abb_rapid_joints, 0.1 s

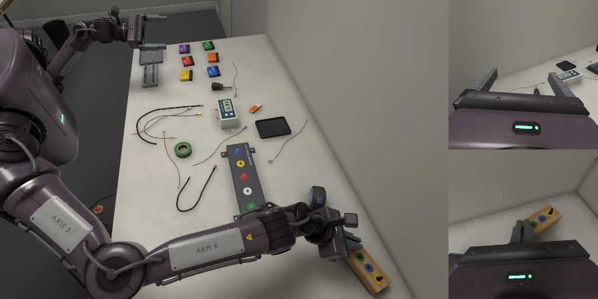R joints 51 59 -48 61 -27 -29 -95, 709 -591 68, 72 -39 -58, -47 -88 0, 5. L joints -17 33 35 139 -44 -13 -142, 501 272 268, 93 -36 -7, -36 -84 -40, 110. Torso joints 646. Base. Camera 346 -647 709, 23 58 -78, 91 -41 -3
T_ROB_R: MoveAbsJ [50.7,58.6,-47.7,60.7,-26.5,-29.3,-95.1], vmax, fine, tool0;
T_ROB_R: g_MoveTo 4.8;
T_ROB_L: MoveAbsJ [-17.3,33.4,35.4,138.5,-44.1,-13.0,-142.1], vmax, fine, tool0;
T_ROB_L: g_MoveTo 110.0;
Set_torso [646.0];
Set_base [0.0,0.0,0.0];

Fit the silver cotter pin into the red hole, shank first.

T_ROB_R: MoveAbsJ [50.3,58.2,-48.1,59.9,-25.6,-28.8,-95.4], vmax, fine, tool0;
T_ROB_R: g_MoveTo 0.0;
Set_base [-0.1,-0.1,0.0];
